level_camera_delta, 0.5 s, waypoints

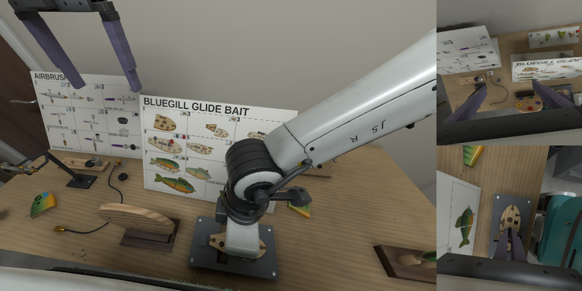R 40 409 79, -1 99 -10, -14 -10 -98, 9. L -249 136 322, 0 100 0, 99 0 -12, 128. Base. Head 7 46. Camera 459, 0 72 69, 100 0 0

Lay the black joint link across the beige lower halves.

R499508500494500501492 L500500500 B500500500 E499500
